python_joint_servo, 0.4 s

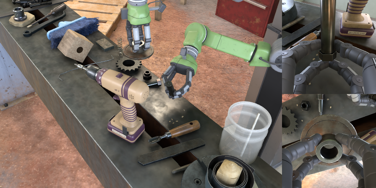R joints -7 19 83 12 119 149 47, 587 -136 1100, 0 0 -100, 20 98 0, 20, tips 19 -18 146, 18 18 146, -18 19 146, -18 -17 146. L joints -51 -4 34 69 -29 -108 -157, 530 -1 964, 75 49 -44, 55 -84 -1, 12, tips 18 12 146, 18 -17 145, -18 -5 145, -18 5 145. Torso joints 770. Camera 994 608 1627, -37 -65 -66, -87 49 0
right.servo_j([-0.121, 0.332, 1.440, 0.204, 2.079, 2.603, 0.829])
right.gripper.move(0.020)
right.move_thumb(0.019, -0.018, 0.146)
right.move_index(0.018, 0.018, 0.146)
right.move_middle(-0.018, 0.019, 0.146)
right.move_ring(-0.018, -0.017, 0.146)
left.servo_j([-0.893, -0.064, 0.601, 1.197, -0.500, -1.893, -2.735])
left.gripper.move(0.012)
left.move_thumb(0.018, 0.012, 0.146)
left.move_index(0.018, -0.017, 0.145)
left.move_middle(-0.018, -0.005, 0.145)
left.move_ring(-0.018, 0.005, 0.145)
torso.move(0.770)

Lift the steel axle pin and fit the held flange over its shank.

right.servo_j([-0.121, 0.333, 1.445, 0.200, 2.076, 2.606, 0.826])
right.gripper.move(0.004)
right.move_thumb(0.017, 0.003, 0.137)
right.move_index(0.021, -0.013, 0.130)
right.move_middle(-0.015, -0.014, 0.129)
right.move_ring(-0.015, 0.014, 0.130)
left.servo_j([-0.914, -0.133, 0.542, 1.220, -0.839, -1.571, -2.819])
left.gripper.move(0.000)
left.move_thumb(0.018, -0.009, 0.135)
left.move_index(0.018, 0.014, 0.129)
left.move_middle(-0.018, 0.026, 0.125)
left.move_ring(-0.018, -0.025, 0.126)
